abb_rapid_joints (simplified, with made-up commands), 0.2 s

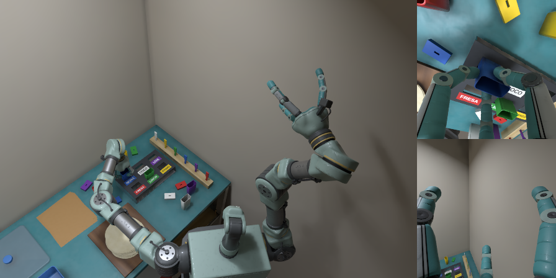R joints 164 -16 33 56 33 -147 165, 231 -146 981, 96 21 18, 27 -86 -44, 142, tips 0 -82 147, 71 41 147, -71 41 147. L joints 84 47 -77 63 -135 113 -13, 604 415 113, 5 -2 -100, 99 16 5, 27, tips 0 21 147, 18 -10 146, -19 -11 147. Torso joints 380. Base. Camera -376 213 1533, 63 -15 -76, -15 -99 7
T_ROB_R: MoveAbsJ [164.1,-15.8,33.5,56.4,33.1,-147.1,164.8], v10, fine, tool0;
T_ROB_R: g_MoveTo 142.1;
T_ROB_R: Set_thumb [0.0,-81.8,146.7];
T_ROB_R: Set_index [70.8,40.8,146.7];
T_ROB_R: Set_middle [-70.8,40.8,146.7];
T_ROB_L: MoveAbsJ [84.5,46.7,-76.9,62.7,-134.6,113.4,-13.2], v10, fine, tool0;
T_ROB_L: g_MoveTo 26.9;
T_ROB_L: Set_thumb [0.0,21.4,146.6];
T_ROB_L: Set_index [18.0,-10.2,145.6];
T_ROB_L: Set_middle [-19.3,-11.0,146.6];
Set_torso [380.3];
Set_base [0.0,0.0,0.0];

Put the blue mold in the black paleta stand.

T_ROB_R: MoveAbsJ [164.2,-15.8,33.5,56.3,33.1,-147.1,164.9], v10, fine, tool0;
T_ROB_R: Set_index [70.7,40.8,146.8];
T_ROB_R: Set_middle [-70.7,40.8,146.8];
T_ROB_L: MoveAbsJ [83.3,44.5,-77.6,57.9,-134.0,112.7,-15.2], v100, fine, tool0;
T_ROB_L: g_MoveTo 12.1;
T_ROB_L: Set_thumb [-1.0,8.4,140.7];
T_ROB_L: Set_index [6.3,-3.1,139.7];
T_ROB_L: Set_middle [-4.4,0.9,137.7];
Set_base [-0.1,0.1,0.0];
